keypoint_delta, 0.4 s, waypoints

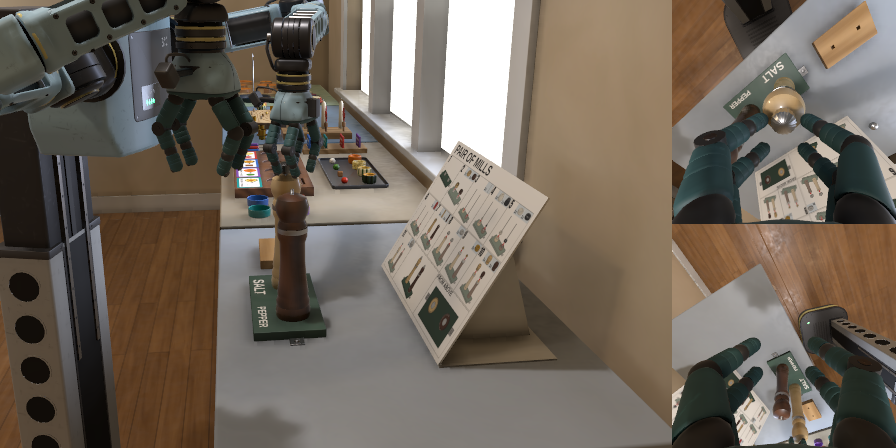R -160 200 873, 0 100 0, -95 0 32, 48, tips 18 -32 131, 19 32 131, -19 32 131, -19 -32 131. L -71 292 1233, 0 100 0, 50 0 87, 32, tips 18 25 131, 19 -24 131, -19 -24 131, -19 24 131. Base. Camera 542, 0 31 95, 100 -1 0

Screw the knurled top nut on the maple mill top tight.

R500500500495500501504500498t500500500i500500500m500500500r500500500 L501500501498501506503501494t500500500i500500500m500500500r500499499 B500500500
